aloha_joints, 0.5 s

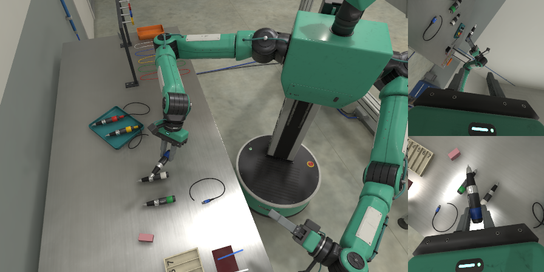R joints 57 80 -53 114 -111 78 45, 562 -486 156, 41 -10 -91, -22 -98 0, 25. L joints 62 0 -34 47 120 -87 37, 695 -97 234, -36 -93 0, 39 -15 91, 52. Torso joints 637. Camera 999 -200 936, -57 -19 -80, -31 95 0
[1.080, 0.005, -0.587, 0.827, 2.087, -1.516, 0.644, 0.47, 0.999, 1.395, -0.932, 1.983, -1.941, 1.365, 0.788, 0.23, 0.637]

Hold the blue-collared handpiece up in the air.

[1.091, 0.060, -0.549, 0.793, 2.062, -1.418, 0.635, 0.47, 1.062, 1.226, -0.900, 1.912, -1.863, 1.406, 0.445, 0.00, 0.638]
